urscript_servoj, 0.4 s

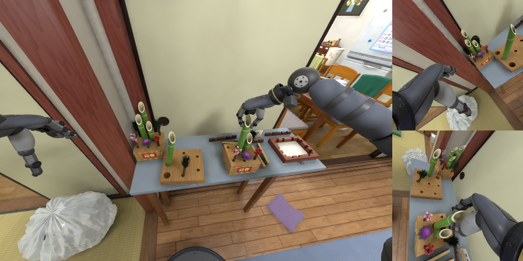R joints 85 60 -71 99 103 -70 -20, 548 -223 263, 0 0 -100, 54 84 0, 20, tips 14 29 124, 24 63 125, 6 63 125, -10 43 56, -22 42 50. L joints 99 93 -63 135 90 -89 42, 377 359 332, 0 0 -100, -100 0 0, 96, tips 15 12 123, 21 -106 124, 4 -106 125, -13 -107 122, -28 -104 102. Torso joints 638. Camera 143 10 601, 74 -4 -67, -5 -100 1
servoj([1.4879, 1.0508, -1.2317, 1.7287, 1.7891, -1.2166, -0.3416]) # right
rq_move(202) # right
set_thumb([0.014, 0.029, 0.124]) # right
set_index([0.024, 0.063, 0.125]) # right
set_middle([0.006, 0.063, 0.125]) # right
set_ring([-0.010, 0.043, 0.056]) # right
set_little([-0.022, 0.042, 0.050]) # right
servoj([1.7350, 1.6303, -1.0951, 2.3647, 1.5765, -1.5494, 0.7342]) # left
rq_move(0) # left
set_thumb([0.015, 0.012, 0.123]) # left
set_index([0.021, -0.106, 0.124]) # left
set_middle([0.004, -0.106, 0.125]) # left
set_ring([-0.013, -0.107, 0.122]) # left
set_little([-0.028, -0.104, 0.102]) # left
set_torso([0.638])

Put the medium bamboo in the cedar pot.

servoj([1.4775, 1.0560, -1.2323, 1.7346, 1.7867, -1.2072, -0.3491]) # right
rq_move(242) # right
set_thumb([0.016, 0.046, 0.118]) # right
set_index([0.023, 0.053, 0.122]) # right
set_middle([0.005, 0.055, 0.122]) # right
set_little([-0.022, 0.042, 0.051]) # right
servoj([1.7363, 1.6298, -1.0935, 2.3670, 1.5775, -1.5519, 0.7366]) # left
